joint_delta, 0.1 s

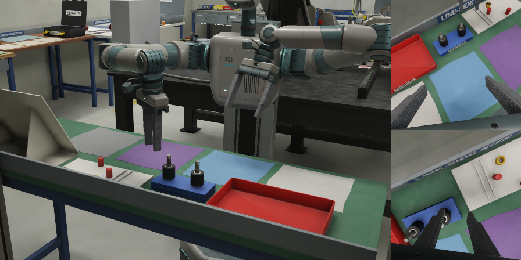R joints 97 26 -87 79 -85 96 -86, 695 -148 146, 0 0 -100, -64 -77 0, 49. L joints 115 40 -90 137 -91 76 -111, 482 87 226, 38 -24 -89, -53 -85 0, 128. Torso joints 622. Base. Camera 1837 371 645, -89 -30 -34, -32 95 1

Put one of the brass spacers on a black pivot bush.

R497548489484494494435500 L500500500500499500500500 B500500500
